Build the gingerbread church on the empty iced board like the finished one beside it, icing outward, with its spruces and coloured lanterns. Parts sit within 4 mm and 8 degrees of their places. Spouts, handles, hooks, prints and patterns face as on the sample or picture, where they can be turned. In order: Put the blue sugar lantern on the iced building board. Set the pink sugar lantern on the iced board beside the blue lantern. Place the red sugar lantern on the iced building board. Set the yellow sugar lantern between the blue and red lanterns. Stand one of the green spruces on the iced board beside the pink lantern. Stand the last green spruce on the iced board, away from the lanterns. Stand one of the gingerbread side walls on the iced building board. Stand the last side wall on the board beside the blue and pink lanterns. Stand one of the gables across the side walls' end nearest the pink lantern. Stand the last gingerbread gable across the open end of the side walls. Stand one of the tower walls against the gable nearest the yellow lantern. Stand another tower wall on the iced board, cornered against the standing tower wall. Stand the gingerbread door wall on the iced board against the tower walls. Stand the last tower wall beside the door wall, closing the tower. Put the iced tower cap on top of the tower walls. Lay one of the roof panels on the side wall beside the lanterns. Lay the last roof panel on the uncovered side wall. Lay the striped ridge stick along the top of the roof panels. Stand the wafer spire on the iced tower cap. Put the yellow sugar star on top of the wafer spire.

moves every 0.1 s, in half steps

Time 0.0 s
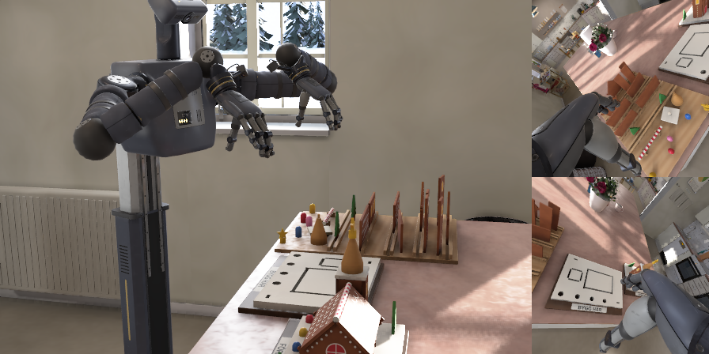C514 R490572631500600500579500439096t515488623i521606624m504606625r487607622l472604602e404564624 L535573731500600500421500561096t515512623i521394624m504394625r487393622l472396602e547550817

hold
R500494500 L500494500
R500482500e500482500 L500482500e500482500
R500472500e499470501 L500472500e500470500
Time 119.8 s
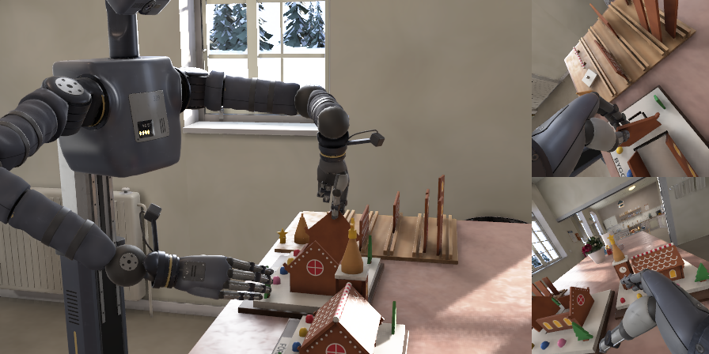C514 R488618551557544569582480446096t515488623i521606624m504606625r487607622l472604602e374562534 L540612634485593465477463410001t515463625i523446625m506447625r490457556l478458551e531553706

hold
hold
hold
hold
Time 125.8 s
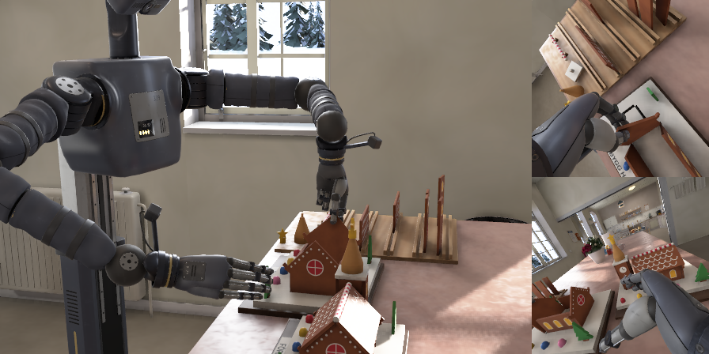C514 R488618551557544569582480446096t515488623i521606624m504606625r487607622l472604602e374562534 L539616633482585451475448418001t515463625i523446625m507447625r490457556l478458551e531549714

L497490479522500494500
L497488473524500494500
L499490472524502494500
L497494473523502493500
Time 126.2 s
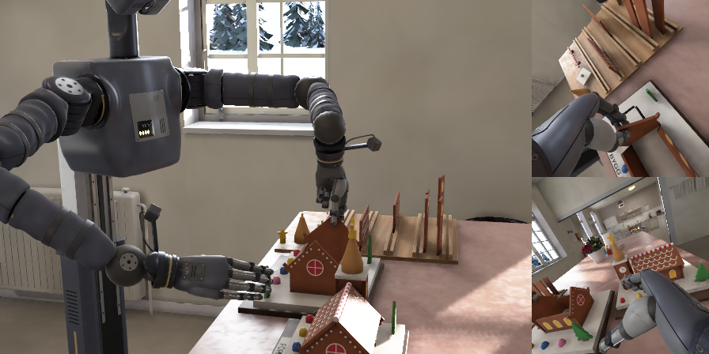C514 R488618551557544569582480446096t515488623i521606624m504606625r487607622l472604602e374562534 L539614628486593468472465411001t516463625i524446625m507447625r490457556l478458551e531547700

L497494476520502493500
L495496480517502492500
L494500481516502491500
L489504485512502489500
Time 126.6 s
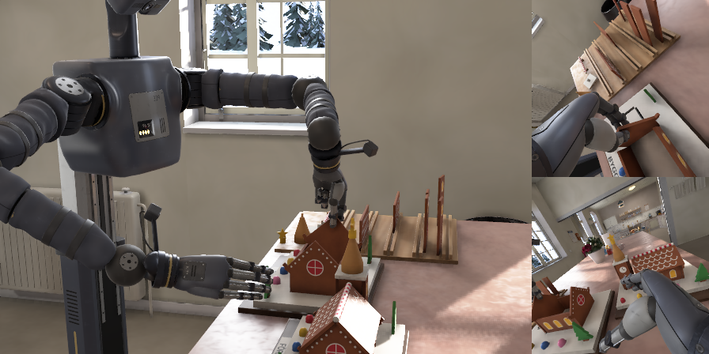C514 R488618551557544569582480446096t515488623i521606624m504606625r487607622l472604602e374562534 L538614624491598481469479407001t516463625i524446625m507447625r490457556l478458551e528546687

L486504488509500489500
L488504492506500492500
L490506492506500495500
L492506494504500496500
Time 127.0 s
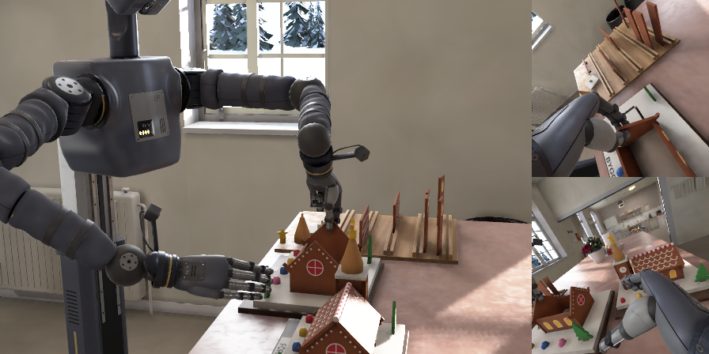C514 R488618551557544569582480446096t515488623i521606624m504606625r487607622l472604602e374562534 L536615622497599486468486406001t516463625i524446625m507447625r490457556l478458551e527546682

L495506494504500499500
L497506497
L497506500
hold
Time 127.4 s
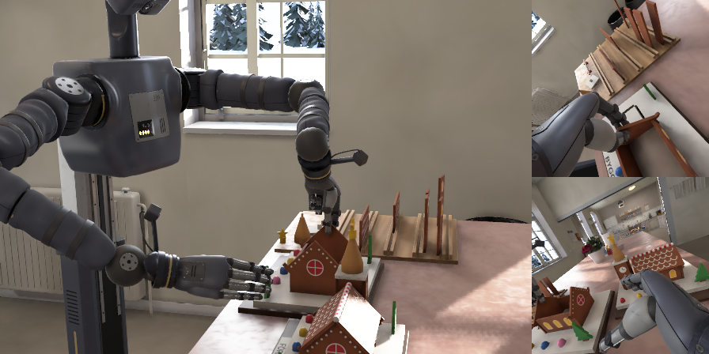C514 R488618551557544569582480446096t515488623i521606624m504606625r487607622l472604602e374562534 L535617621497599487468487406001t516463625i524446625m507447625r490457556l478458551e526547680

hold
L500500500t501487496i498506498m498507497
Lt500495499i499502499m499502499
Lt500501500i500499500m500499500
Lt500502500i501497500m501498500
Lt500503500i501496500m501496500
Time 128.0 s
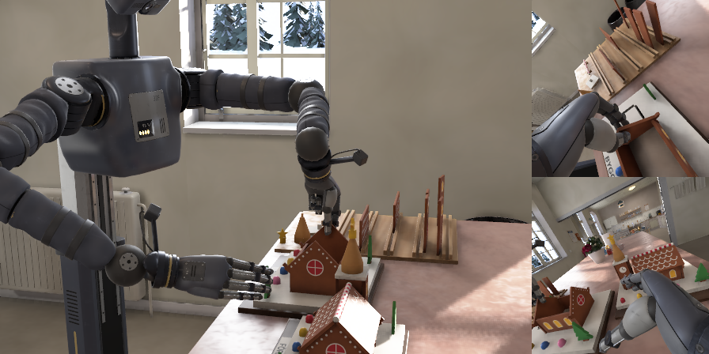C514 R488618551557544569582480446096t515488623i521606624m504606625r487607622l472604602e374562534 L535617621497599487468487406005t516466625i524445625m507446625r490457556l478458551e526547680

Lt500504500i500496500m501495500
Lt500504499i500495500m500492500r500502504l501502502
Lt500501499m499494500r500501503l501502503
L500498500i500497500m499497500r500502507l501502506
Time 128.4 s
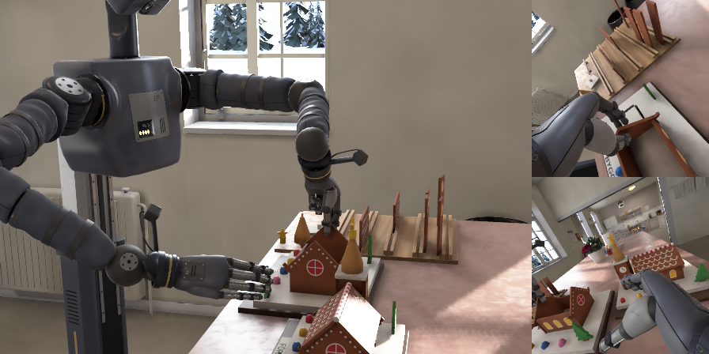C514 R488618551557544569582480446096t515488623i521606624m504606625r487607622l472604602e374562534 L535617621497599487468487406015t515469624i524440625m507439625r490458558l478460553e526547680

L500488500t500505500i500492500m499493500r500501504e500480500
Re500498500 L500470500t500509500i500490500m500491500e500460497
L500458500r500500502l500500502e499448499
L500454503l500500502e497446497
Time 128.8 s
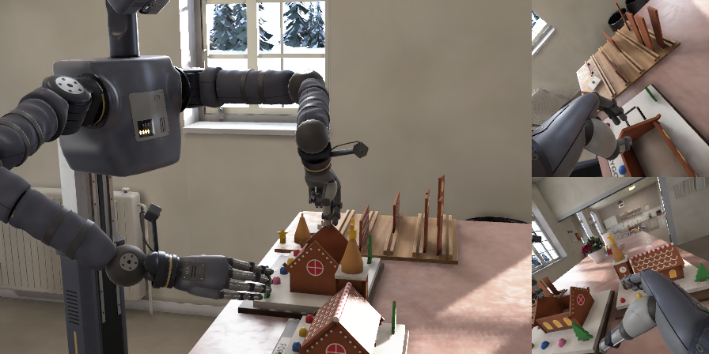C514 R488618551557544569582480446096t515488623i521606624m504606625r487607622l472604602e374562534 L535611621497599487468487406030t515476624i524431625m507430625r490459563l479461558e526540679

L509456513503502500500r500500502e498448507
L524466530505504503500r500500502e500452518
L544476552505504506500e508462541
L561482574505506506500r500501501
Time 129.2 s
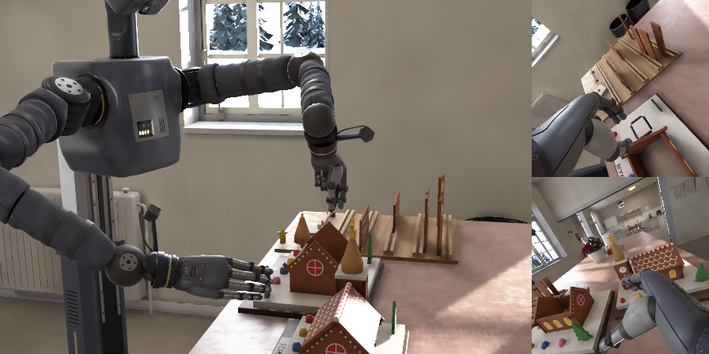C514 R488618551557544569582480446096t515488623i521606624m504606625r487607622l472604602e374562534 L539604626496599490466489407033t515478624i524429625m507429625r490459565l479461559e526530684

L572486589505508506500r500501501
L574490595508508506500
L574494597508508506500e511494569
L571498597510508505500e506494564
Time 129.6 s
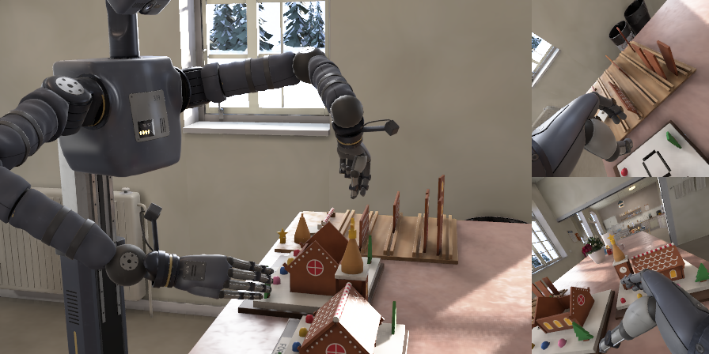C514 R488618551557544569582480446096t515488623i521606624m504606625r487607622l472604602e374562534 L556601648489599495461492408034t515478624i524429625m507429625r490460566l479461559e529528700

L571504594514510506500e503500554
L573510593516512509500e502506538
L579516591521514511500e502514523
L583522584525518510500e504526502
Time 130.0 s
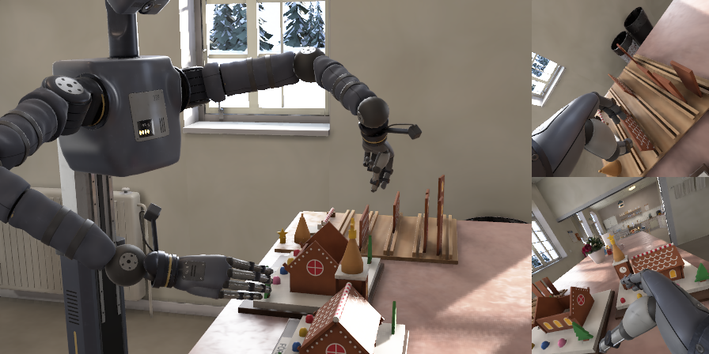C514 R488618551557544569582480446096t515488623i521606624m504606625r487607622l472604602e374562534 L572603669483598508453499412034t515478624i524429625m507429625r490460566l479461559e530530709

L588526577528520510500
L591526571529520509500
L589526566531520507500
L585526561529520506500
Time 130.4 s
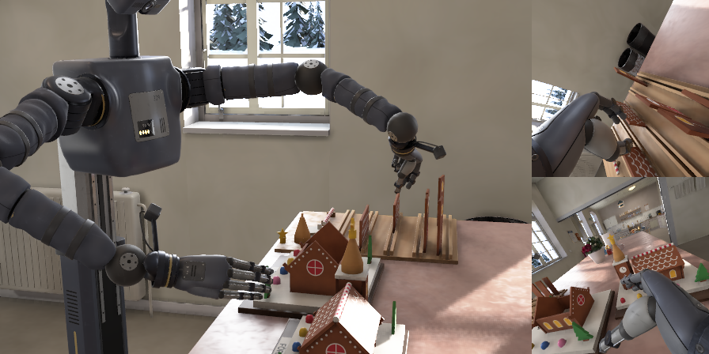C514 R488618551557544569582480446096t515488623i521606624m504606625r487607622l472604602e374562534 L591608687478592532440513421034t515478624i524429625m507429625r490460566l479461559e531539703

L571524549524516503500
L548524532518512502500
L526518517511508501500
Le497522494
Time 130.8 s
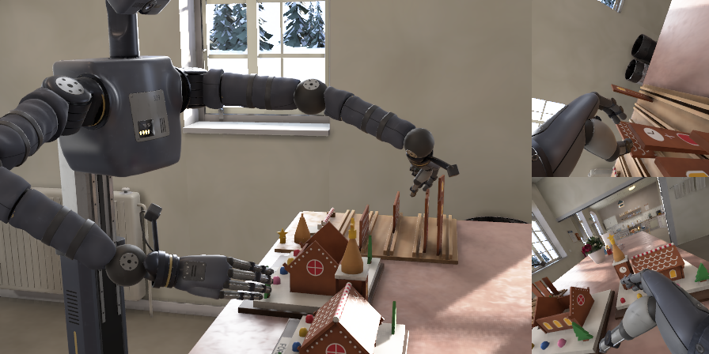C514 R488618551557544569582480446096t515488623i521606624m504606625r487607622l472604602e374562534 L603613696478586546433521429034t515478624i524429625m507429625r490460566l479461559e530550694

L503502497
hold
hold
hold
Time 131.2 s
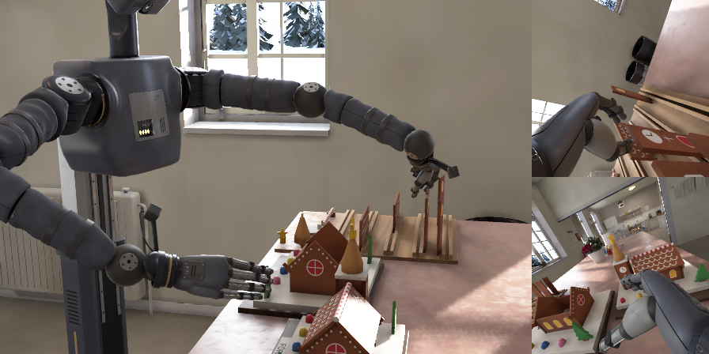C514 R488618551557544569582480446096t515488623i521606624m504606625r487607622l472604602e374562534 L603613696479586547433522429034t515478624i524429625m507429625r490460566l479461559e530551694

hold
L501490501499506499500t500496500i500503500m500504500
L501480504496514498500i500504500
L507476510492522500500t500499500i499500500m499500500
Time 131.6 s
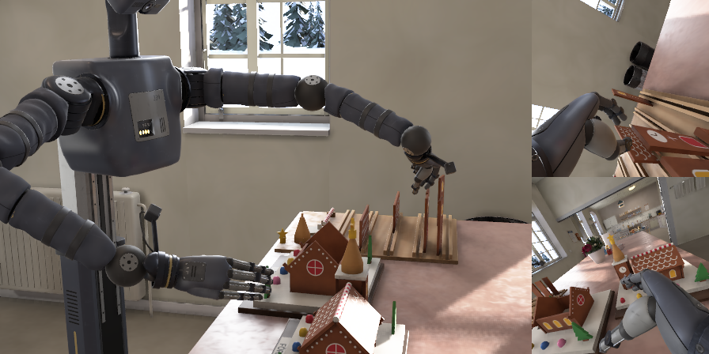C514 R488618551557544569582480446096t515488623i521606624m504606625r487607622l472604602e374562534 L604611696483587546428521434027t515475624i524432625m507432625r490460566l479461559e531547699

L512476513489528499500t500495499i499502500m499502499r500500499e506464578
L519474518486534499500t500498500i500501500m500501500r499500500
L527474524483540499500t500496500m500503500
L535472533480548502500t500491498i500505499m500505499r500499498l500500498
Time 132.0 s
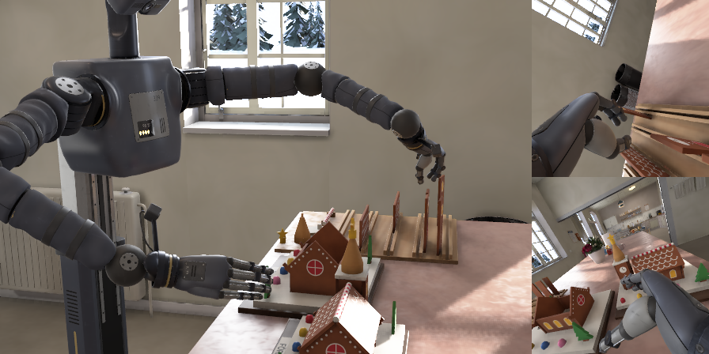C514 R488618551557544569582480446096t515488623i521606624m504606625r487607622l472604602e374562534 L609605700495592539412515455023t515472624i524433625m506434625r490460566l479461559e531539717

L542472540479554503500t500501500i500499500m500499500r500500501l500500501
L545476551479558503500i500500501m500499501r500500501l500500501
L544484558481562506500i500498501
L536494561486564505500e470502578
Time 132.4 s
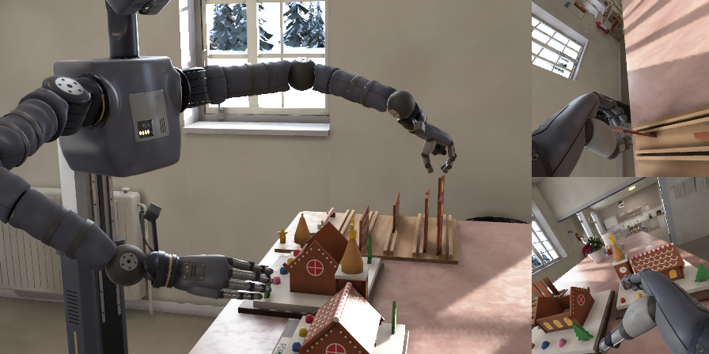C514 R488618551557544569582480446096t515488623i521606624m504606625r487607622l472604602e374562534 L619601711506597525400507496024t515473624i524433626m506433626r490460566l478461560e526537738

L532500563489562502500
L524502557491558502500
L516506545493552501500
L511512533494542500500
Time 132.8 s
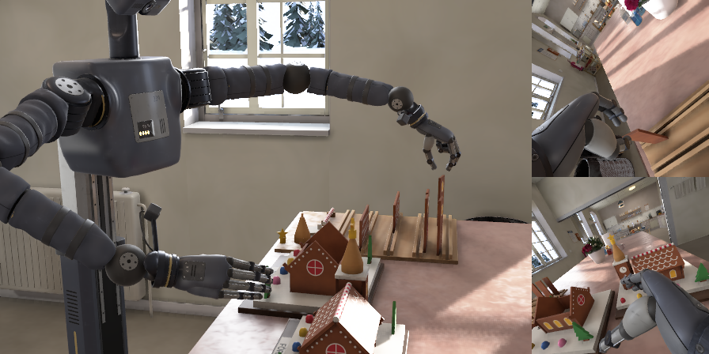C514 R488618551557544569582480446096t515488623i521606624m504606625r487607622l472604602e374562534 L624602721513598515407507536025t515473624i524433626m506433626r490460566l478461560e521540748

L506516519496530501500
L503514506499518501500
L500508500500508500500
hold
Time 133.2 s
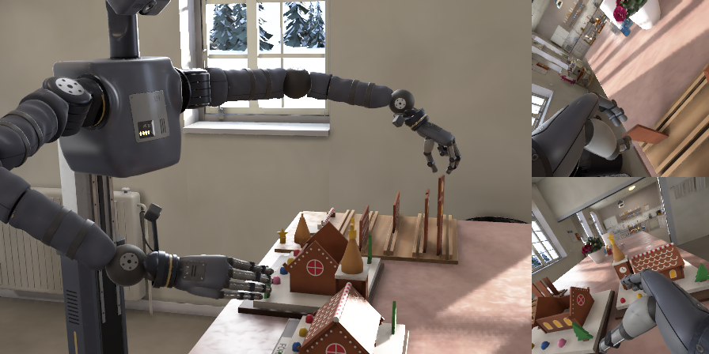C514 R488618551557544569582480446096t515488623i521606624m504606625r487607622l472604602e374562534 L624604722514598512412507546025t515473624i524433626m506433626r490460566l478461560e521544749

hold
hold
hold
L500512500500502500500t500498501i500504500m500504500
L500524500t500496501i500506500m500506500
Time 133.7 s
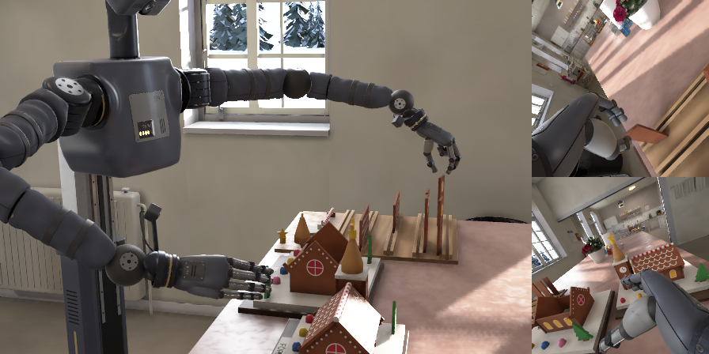C514 R488618551557544569582480446096t515488623i521606624m504606625r487607622l472604602e374562534 L624605723514598512412507547024t515473624i524434626m506434626r490460566l478461560e521544749

L500528500
L500526500t500494500i500506500m500506500
L499516501t500494500i500506500m500506500
Lt500494500i500506500m500506500
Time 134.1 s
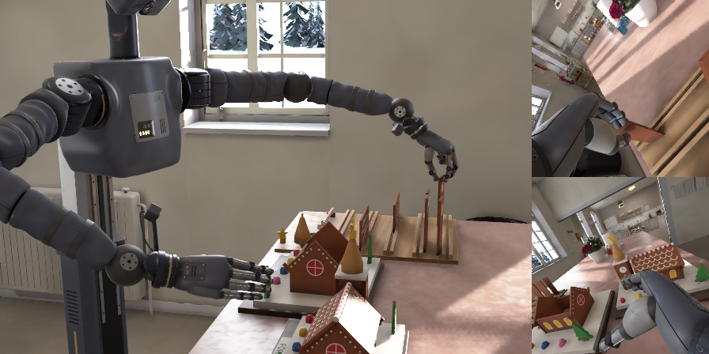C514 R488618551557544569582480446096t515488623i521606624m504606625r487607622l472604602e374562534 L624611723514598512412507547010t515467625i524441626m506442626r490460566l478461560e522547748

Lt500494500i500506500m500506500
Lt499494499i500506499m500506499
L500496500i500503499m500502499
L501482501t501489496i499504498m500504497r500500498l501500498
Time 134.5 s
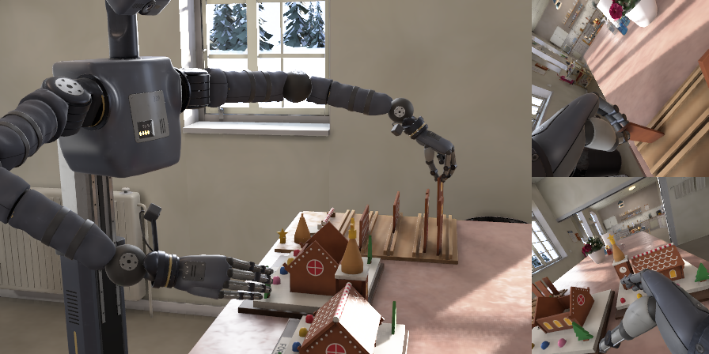C514 R488618551557544569582480446096t515488623i521606624m504606625r487607622l472604602e374562534 L624610723514598512412507547003t515464625i524446626m506446626r490460566l478461560e522547748

L500466500500502500500t502482493i498506497m499507495r500500497
L495462497497510500500t502482493i498508497m499509495l501499497
L485468489496520498500t502482493i498510496m499510495r500500497
L467476473492536500500r500500497l501500497
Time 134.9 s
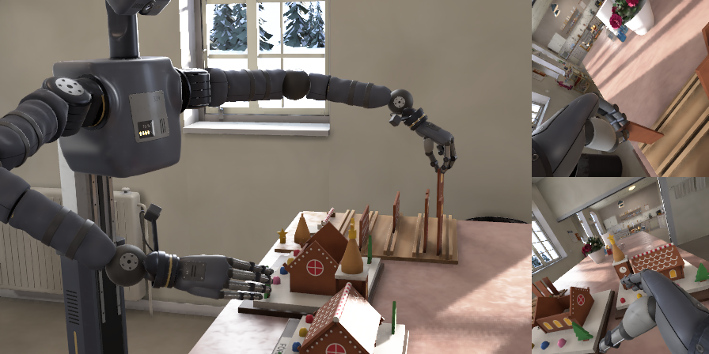C514 R488618551557544569582480446096t515488623i521606624m504606625r487607622l472604602e374562534 L623604722515598510415508551001t515462624i524446626m506446625r490460564l479460557e520545750

L448484458487552501500l500500498e480500532
L430490437486560502500m499509496r500500497l500500498
L419494419487560504500l500500498
L417498411490552504500r500499497l500499498
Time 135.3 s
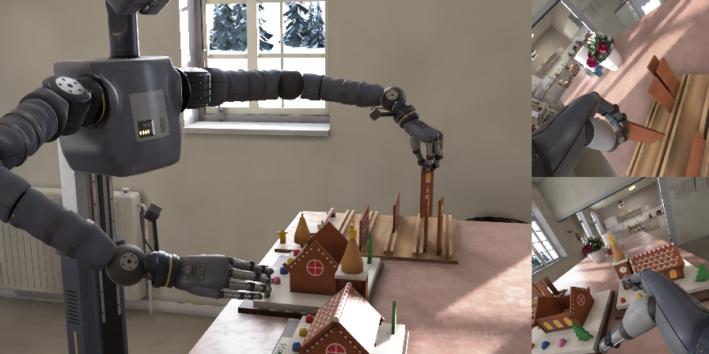C514 R488618551557544569582480446096t515488623i521606624m504606625r487607622l472604602e374562534 L609601708515599494444514582001t515462624i525446625m506446625r490460560l479460554e516546757

L419498406490542504500
L420498405490532504500r500499498l500499498
L422496404493526504500e498494504
L421496407494522503500r500499498l500499498
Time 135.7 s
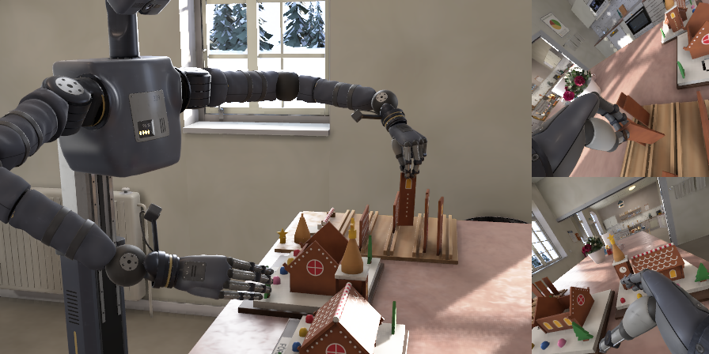C514 R488618551557544569582480446096t515488623i521606624m504606625r487607622l472604602e374562534 L592600687511598484467518593001t515462624i525446625m506446625r490459558l478459552e515546759

L421494407491520502500
L420496408490520501500
L418494409489520499500r500498499
L415494415486522499500e505504493
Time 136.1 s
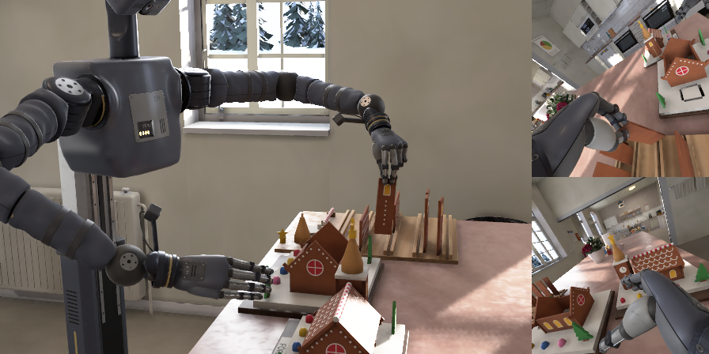C514 R488618551557544569582480446096t515488623i521606624m504606625r487607622l472604602e374562534 L574599666508597477481524595001t515462624i525446625m506446626r490458556l478458551e515547758

L411492419480526499500e505506493
L406498426476532500500
L409504434474536501500
L426516448476534503500
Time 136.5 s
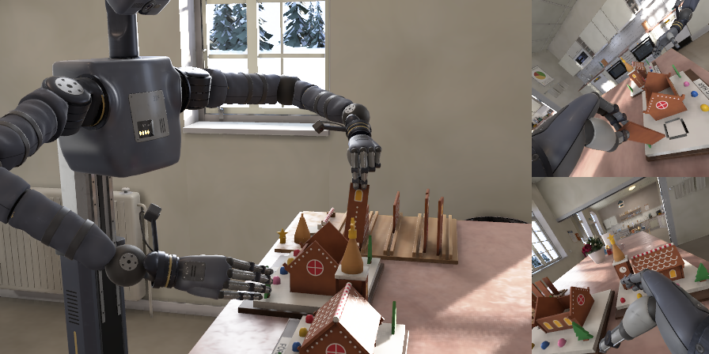C514 R488618551557544569582480446096t515488623i521606624m504606625r487607622l472604602e374562534 L554598649501592460503540592001t515462624i525446625m506446626r490457556l478458551e516551756

L448530463480530505500
L473536476487522504500
L489534485494514503500
L496520493
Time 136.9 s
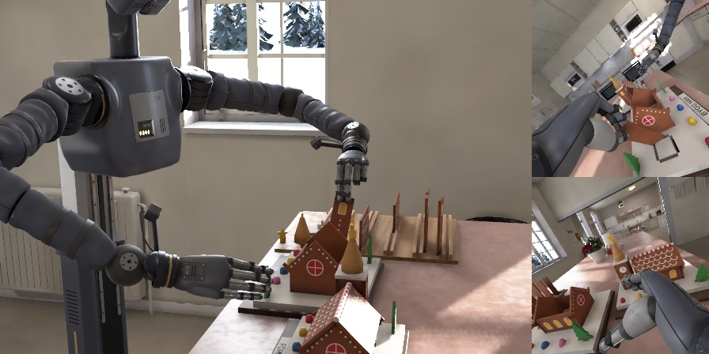C514 R488618551557544569582480446096t515488623i521606624m504606625r487607622l472604602e374562534 L546605643491587452518549585001t515462624i525446625m506446626r490457556l478458551e518559752

L499506499
hold
hold
L499502496497504503500
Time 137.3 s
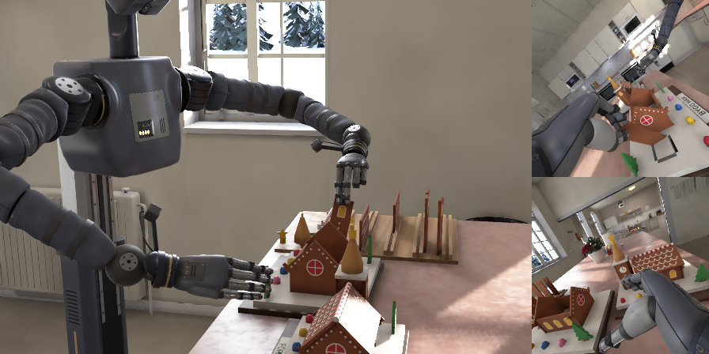C514 R488618551557544569582480446096t515488623i521606624m504606625r487607622l472604602e374562534 L546606642491587452518549585001t515462624i525446625m506446626r490457556l478458551e518559751

L499506487494508503500
L498508483497510503500e505524479
L498508486497508503500e504524480
L498508491e501520489
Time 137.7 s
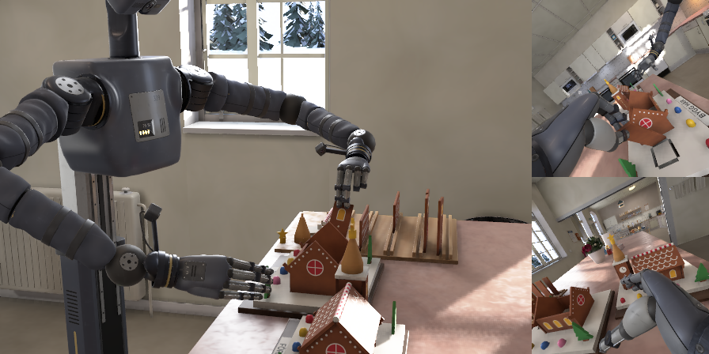C514 R488618551557544569582480446096t515488623i521606624m504606625r487607622l472604602e374562534 L546608639486585450522552582001t515462624i525446625m506446626r490457556l478458551e519564747

L499508499e497514497
L498506504500496500500t503483494i496510496e494510505
L495504507500492500500e491504514
L494502505503490500500e492498515
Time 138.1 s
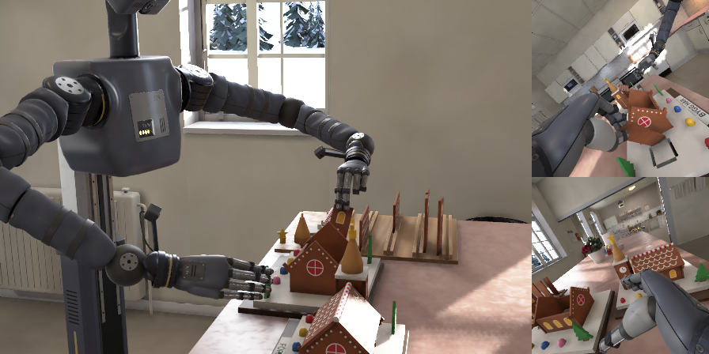C514 R488618551557544569582480446096t515488623i521606624m504606625r487607622l472604602e374562534 L545609640487585449520552583001t515462624i523446625m506446625r490457556l478458551e518566748

L494498500506490497500
L495494488513494496500
L496490477519498494500
L499490472522502494500
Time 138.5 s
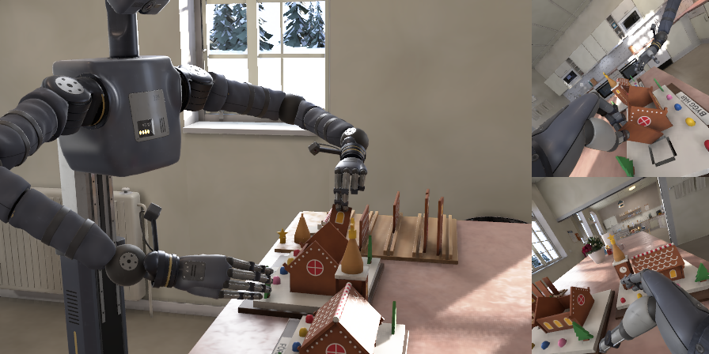C514 R488618551557544569582480446096t515488623i521606624m504606625r487607622l472604602e374562534 L544609638492590457517544588001t516462624i522446626m506447625r490457556l478458551e519562748

L497490470522504494500
L499492472520502493500
L497494476517502492500
L490498482512504489500
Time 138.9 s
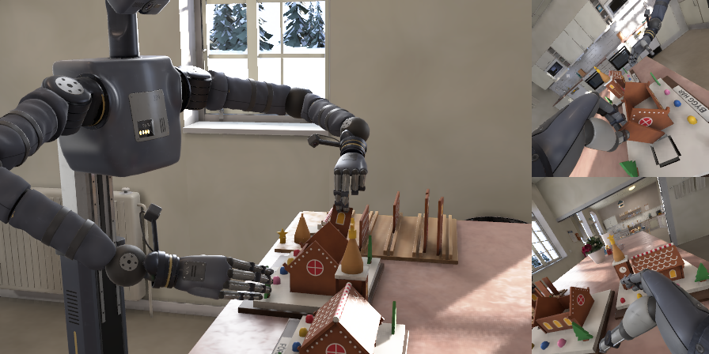C514 R488618551557544569582480446096t515488623i521606624m504606625r487607622l472604602e374562534 L544607632495596471521529593001t516462624i522446626m506447625r490457556l478458551e524557740

L482500489508504485500
L475502493505502482500
L472504493505500482500e504474499
L474506486509500484500
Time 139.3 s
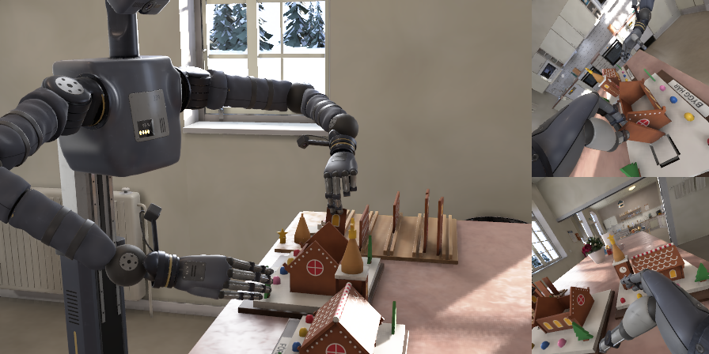C514 R488618551557544569582480446096t515488623i521606624m504606625r487607622l472604602e374562534 L540608630507597476526521594001t515462625i522446625m506447625r490457556l478458551e525553739

L478506479513500488500t502482493i499510496
L485508481513498494500
L492510485510500496500
L496506493
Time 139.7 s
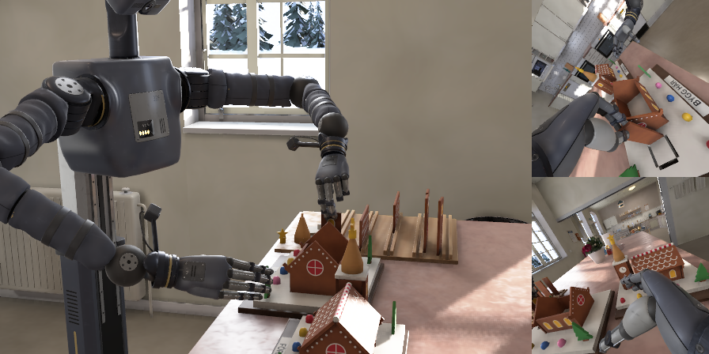C514 R488618551557544569582480446096t515488623i521606624m504606625r487607622l472604602e374562534 L537609627513598484526512596001t515462624i523446625m506446625r490457556l478458551e527550733

hold
hold
hold
Lt501486496i499507498m500506497
